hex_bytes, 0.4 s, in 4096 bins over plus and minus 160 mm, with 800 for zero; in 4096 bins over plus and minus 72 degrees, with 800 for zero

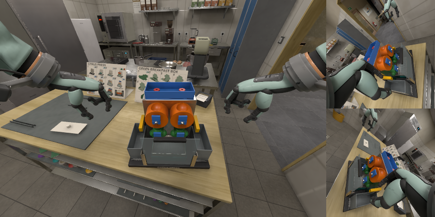R 186 186 206, -1 100 0, -68 -1 73, 19, tips 13 17 104, 13 62 105, 5 37 62. L -173 183 220, -1 100 -1, -73 -1 -68, 18, tips 13 -18 104, 13 -61 106, 5 -36 62. Base. Camera 554, -1 62 78, 100 2 0

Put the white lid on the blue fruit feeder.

8528737EC80C7F8800C2E80080080080080080080080080078C85681E80880C800C4B8008008008008008008008008008B9BEA7F8
